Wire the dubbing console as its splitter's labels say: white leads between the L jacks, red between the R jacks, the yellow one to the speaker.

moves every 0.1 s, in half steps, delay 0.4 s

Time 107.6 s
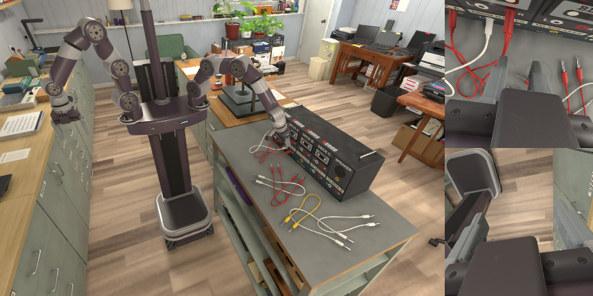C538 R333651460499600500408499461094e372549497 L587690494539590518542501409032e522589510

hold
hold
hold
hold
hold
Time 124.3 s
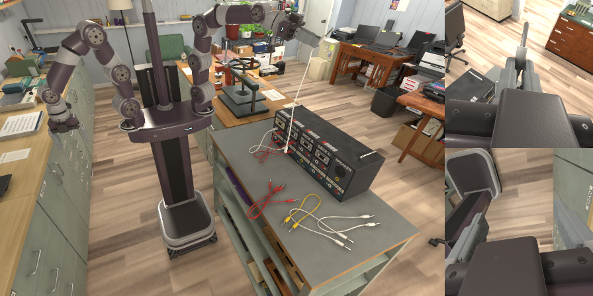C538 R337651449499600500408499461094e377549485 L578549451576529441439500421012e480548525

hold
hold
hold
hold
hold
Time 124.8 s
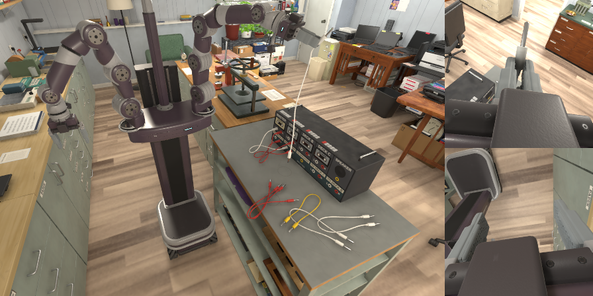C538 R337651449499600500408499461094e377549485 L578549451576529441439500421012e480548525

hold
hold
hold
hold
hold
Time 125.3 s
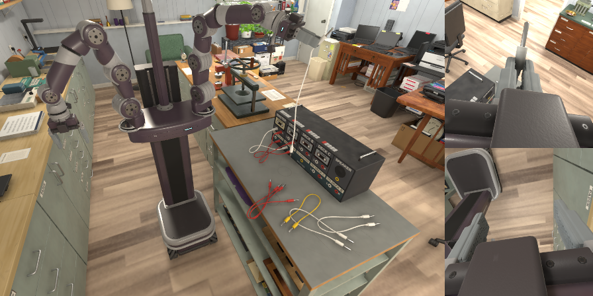C538 R337651449499600500408499461094e377549485 L578549451576529441439500421012e480548525

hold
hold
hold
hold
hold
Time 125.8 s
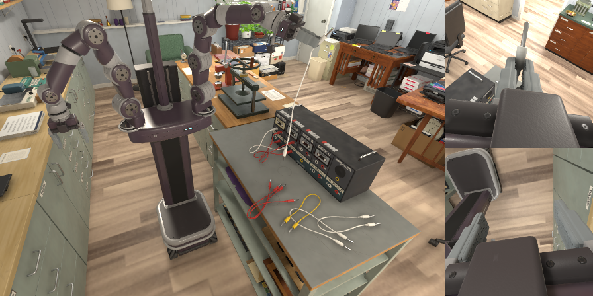C538 R337651449499600500408499461094e377549485 L578549451576529441439500421012e480548525

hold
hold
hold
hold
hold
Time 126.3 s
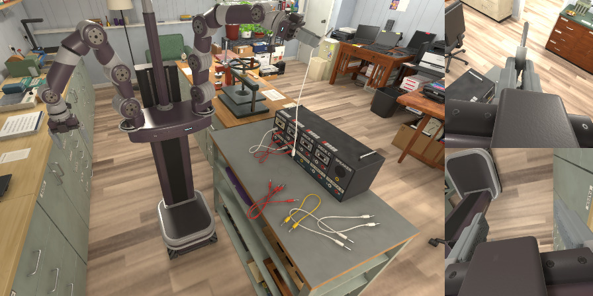C538 R337651449499600500408499461094e377549485 L578549451576529441439500421012e480548525

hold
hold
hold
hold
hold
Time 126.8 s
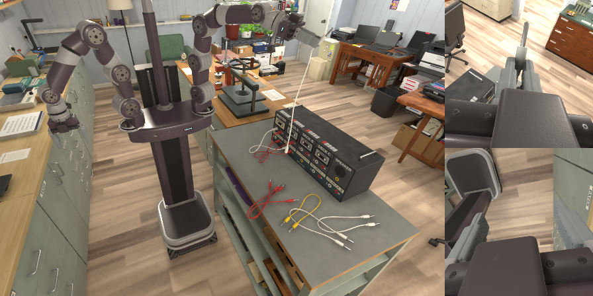C538 R337651449499600500408499461094e377549485 L578549451576529441439500421012e480548525

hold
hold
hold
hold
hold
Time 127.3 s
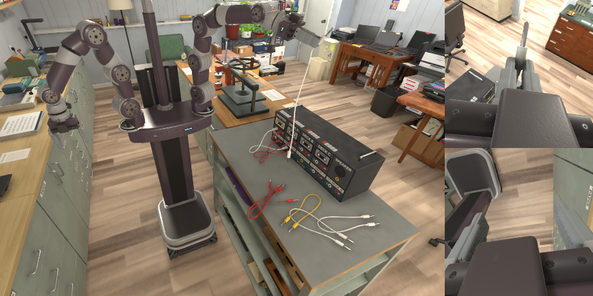C538 R337651449499600500408499461094e377549485 L578549451576529441439500421012e480548525

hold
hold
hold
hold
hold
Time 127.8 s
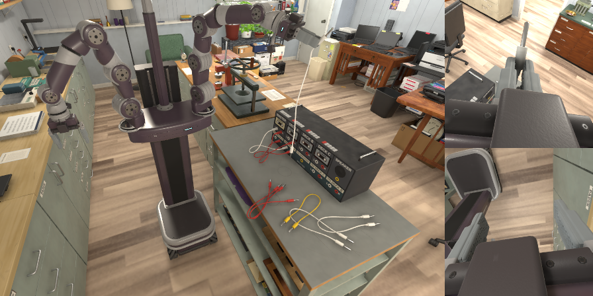C538 R337651449499600500408499461094e377549485 L578549451576529441439500421012e480548525

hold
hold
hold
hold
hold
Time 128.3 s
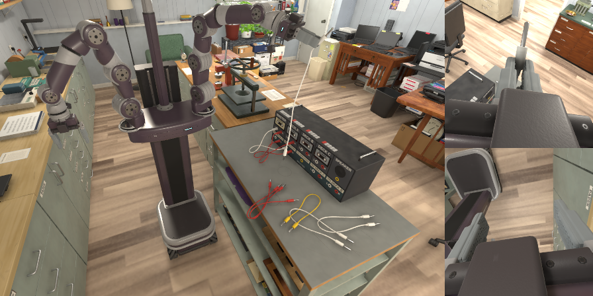C538 R337651449499600500408499461094e377549485 L578549451576529441439500421012e480548525

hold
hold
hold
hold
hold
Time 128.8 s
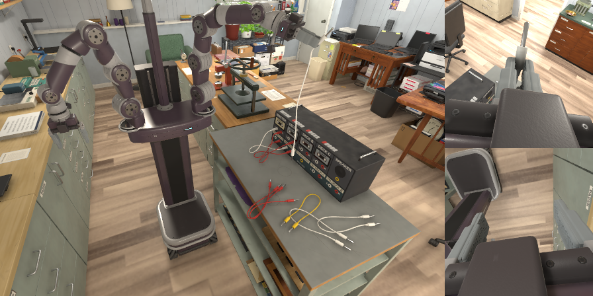C538 R337651449499600500408499461094e377549485 L578549451576529441439500421012e480548525

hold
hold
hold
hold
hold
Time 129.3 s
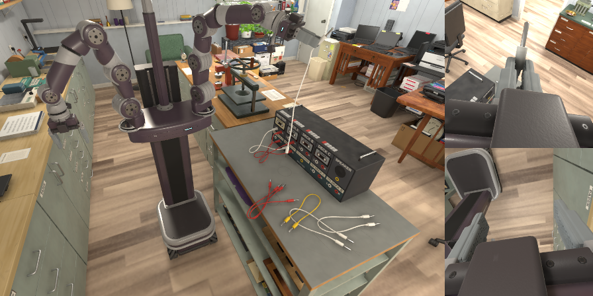C538 R337651449499600500408499461094e377549485 L578549451576529441439500421012e480548525

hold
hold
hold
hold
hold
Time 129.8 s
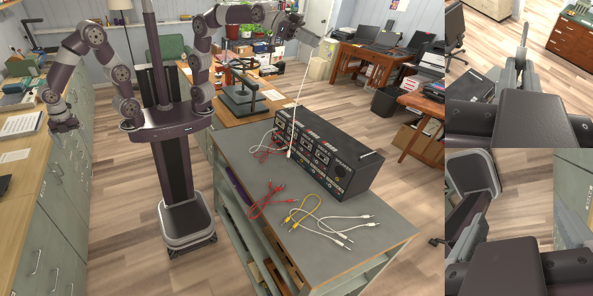C538 R337651449499600500408499461094e377549485 L578549451576529441439500421012e480548525

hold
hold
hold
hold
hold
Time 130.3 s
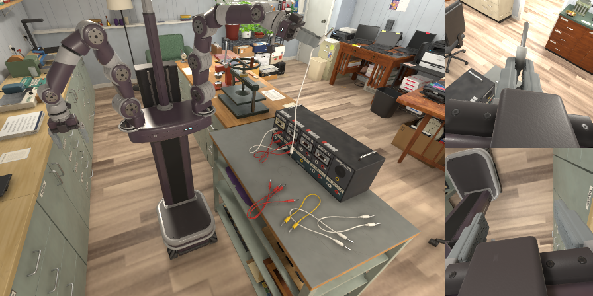C538 R337651449499600500408499461094e377549485 L578549451576529441439500421012e480548525

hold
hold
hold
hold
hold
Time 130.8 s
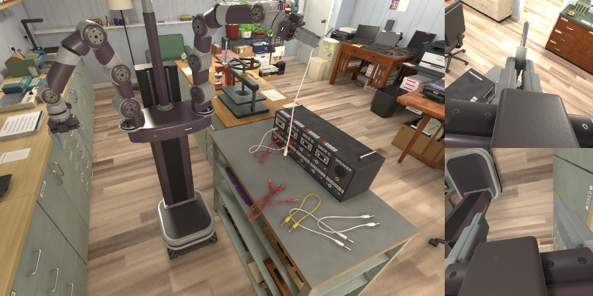C538 R337651449499600500408499461094e377549485 L578549451576529441439500421012e480548525

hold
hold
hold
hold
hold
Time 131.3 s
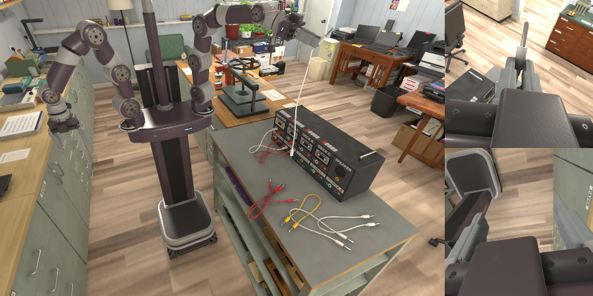C538 R337651449499600500408499461094e377549485 L578549451576529441439500421012e480548525

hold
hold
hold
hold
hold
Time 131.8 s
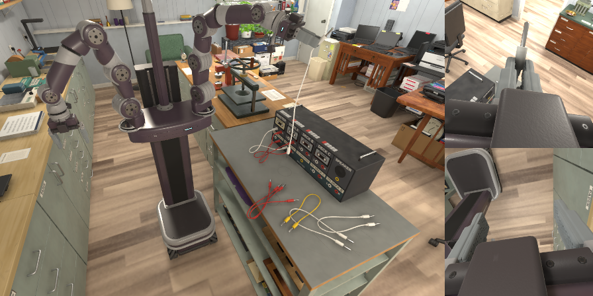C538 R337651449499600500408499461094e377549485 L578549451576529441439500421012e480548525

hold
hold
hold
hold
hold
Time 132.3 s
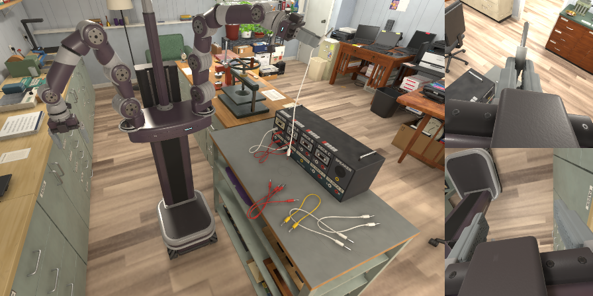C538 R337651449499600500408499461094e377549485 L578549451576529441439500421012e480548525

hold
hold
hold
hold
L500498529500494500500
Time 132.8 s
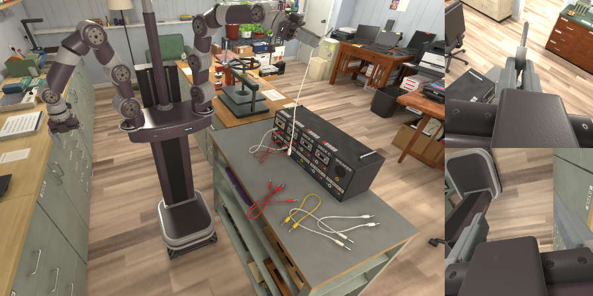C538 R337651449499600500408499461094e377549485 L578549451576529441439500421012e480548525

L501496562500486500500
L502494589501480502500
L503494607503476503500
L503494617503474503500
L502494620501474502500
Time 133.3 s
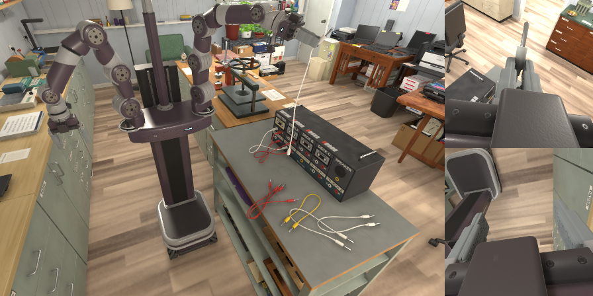C538 R338651449499600500408499461094e377549485 L578549454577528443441500419012e477548528

L499496616501474504500
L497498615503472503500
L493500616503470503500
L489500617502468506500
L484502616502468506500
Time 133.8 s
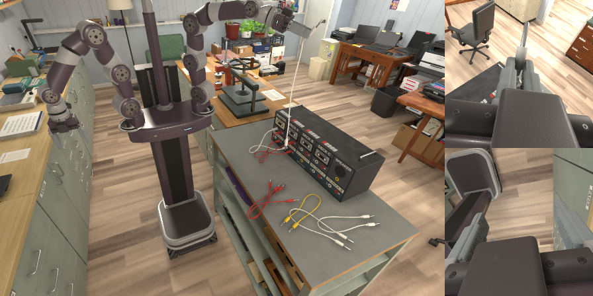C538 R337651449499600500408499461094e377549485 L578548483587530461459499409012e466548534

L481506613502468506500
L479508612502468508500
L475510613502468508500
L473516613501468510500
L473522613501466512500
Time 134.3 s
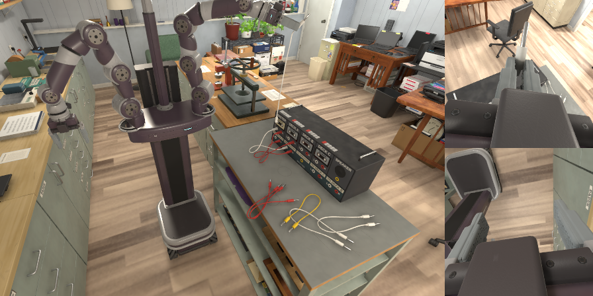C538 R337651449499600500408499461094e377549485 L575548514593534485485499401012e455549533

L475532613502468514500
L478546610500470516500
L483562604499472519500
L485576597500474523500
L490588590499478527500
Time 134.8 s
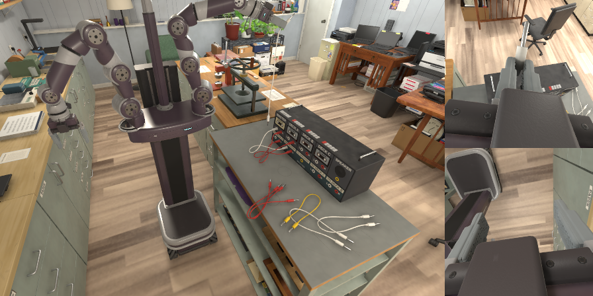C538 R337651449499600500408499461094e377549485 L568552544590542512513500401012e451550527

L491598581498480530500
L494602570495482528500
L496604559493486527500
L497602540492490525500
L498602523492492523500
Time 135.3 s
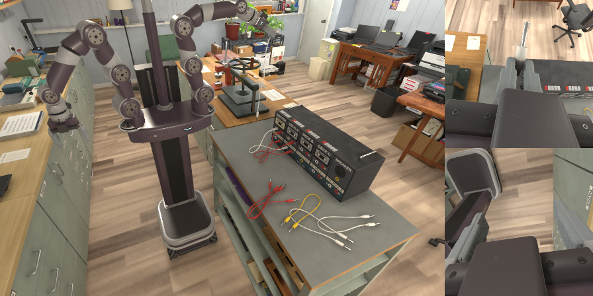C538 R337651449500600500408499461094e377549485 L564572570575559530534504406012e460548524

L498598509491496521500
L500594500490498517500
L503594487488498518500
Re500502500 L503594472486498518500e541496522
L504592447484500519500
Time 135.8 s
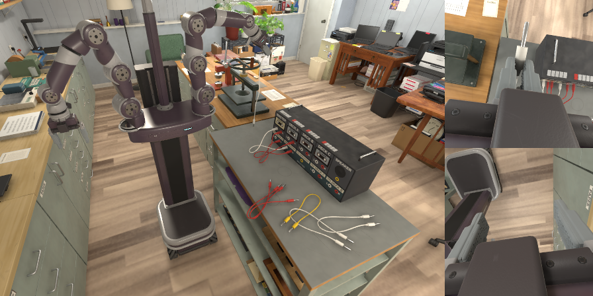C538 R337651449499600500408499461094e377549485 L562599581557576531542506409012e471548530

L506588426484500517500
L508582409483500515500
L506578401483502515500
L507580398483502513500
L510580402483502513500
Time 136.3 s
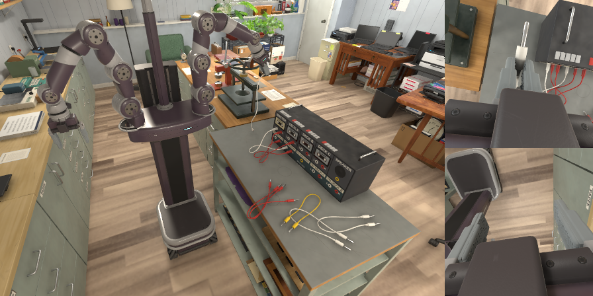C538 R337651449500600500408499461094e377549485 L563625573543588522543502410012e481548534

L513584405485502513500
L517588410488502510500
L520596416493500506500
L522598423497500503500
L524604431500500500500
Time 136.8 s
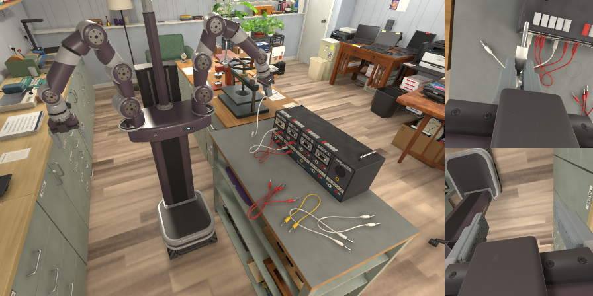C538 R337651449499600500408499461094e377549485 L565647548530595509542496409012e496551534

L529606440505500496500
L531606446507500496500e576576454
L529604448507500496500
L525586456507500496500
L520558466505500495500
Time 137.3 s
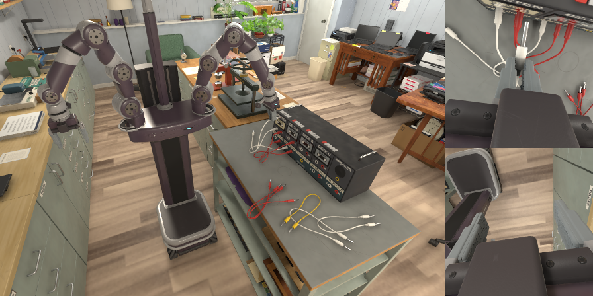C538 R337651449499600500408499461094e377549485 L571675527525597507543496410012e518565526

L511530480
hold
hold
hold
hold
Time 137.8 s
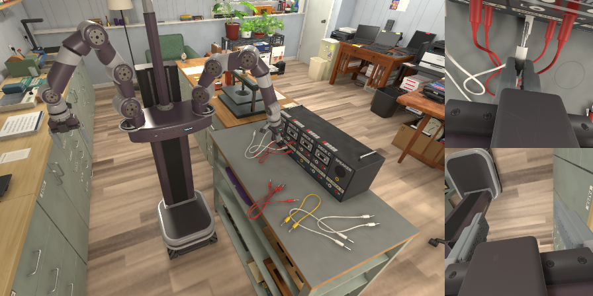C538 R338651449499600500408499461094e377549486 L577698515526596513543500410012e529582517

hold
hold
L500496500
hold
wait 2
L512498505500502500500
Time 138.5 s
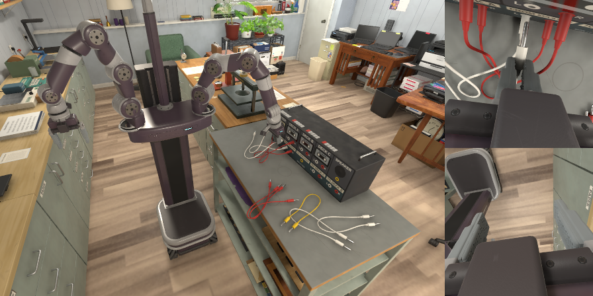C538 R338651449499600500408499461094e377549486 L577698515527595513543500410012e529582517

L524496510
L524498510
L519498509
L510498506
hold
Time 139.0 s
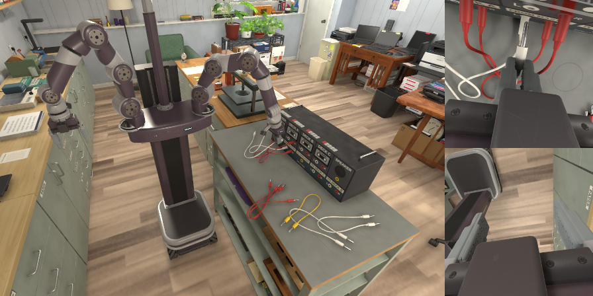C538 R337651449499600500408499461094e377549485 L579697516527595512542500409012e530582517

hold
hold
hold
hold
hold
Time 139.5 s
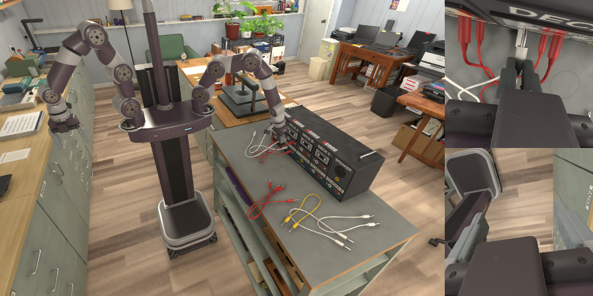C538 R338651449499600500408499461094e377549486 L583697517527595512542500409012e532583518

hold
L507498504
L517498510
L525498514
L533498516501500498500
L540498518
L536500517
L529500515
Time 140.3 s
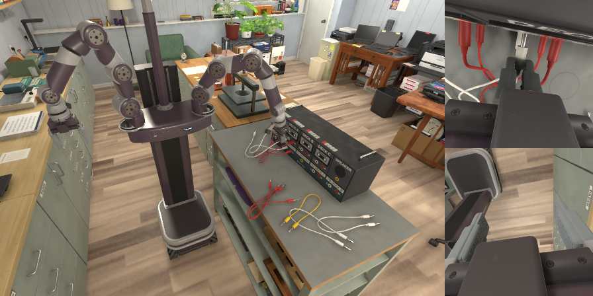C538 R337651449500600500408500461094e377549486 L584697518526596512542500409013e534583519

hold
L517500508
L514500506
L502500501
L491500496
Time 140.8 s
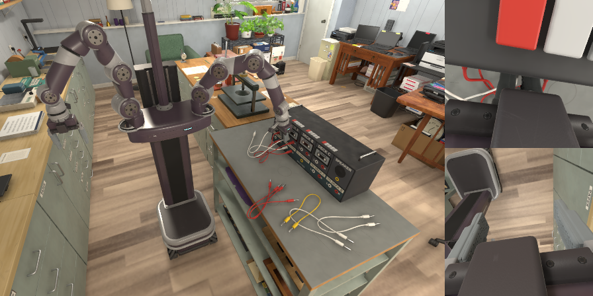C538 R337651449500600500408500461094e377549485 L589697520527596512541500409013e536584520

L488500495
hold
L489500497
hold
L489500497499500502514
